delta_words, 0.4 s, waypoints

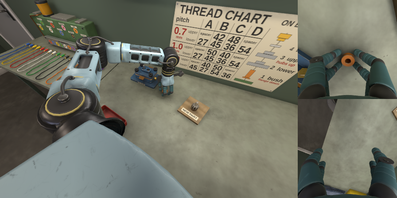R 405 242 -36, -1 100 -1, -3 1 100, 112, tips 19 -66 131, 19 66 131, -19 66 131, -19 -66 131. L 92 494 437, 0 100 0, 26 0 -97, 27, tips 19 22 131, 19 -22 131, -19 -21 131, -19 22 131. Base. Head 47 52. Camera 509, 0 79 61, 100 0 0

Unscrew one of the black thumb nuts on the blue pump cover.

R left 1 down 1i500500500m500500500r500500500 L up 16 close 2t500499500i500500500m500500500r500499500 B500500500
